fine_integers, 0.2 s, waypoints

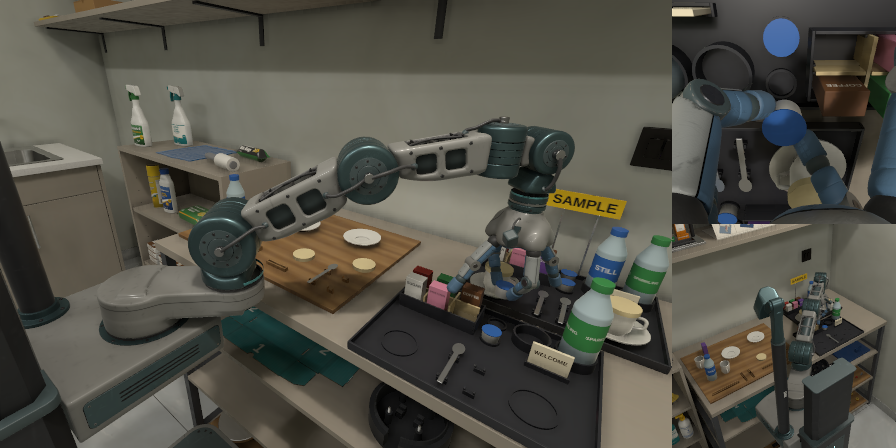R 492 -530 961, 0 0 -100, 71 70 0, 28, tips 0 -23 157, 107 0 151, 0 24 157, -106 0 151. Base. Camera -165 -596 1319, 75 54 -39, 59 -80 3
49249,-53040,96136,-12089,-28967,-9,2802,0,-2256,15742,10727,0,15100,0,2446,15720,-10649,0,15091,0,0,0

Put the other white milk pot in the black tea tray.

49302,-53335,93522,-12132,-29015,7,1311,0,-1847,15594,10719,0,15107,0,1774,15478,-10651,0,15087,3,0,1
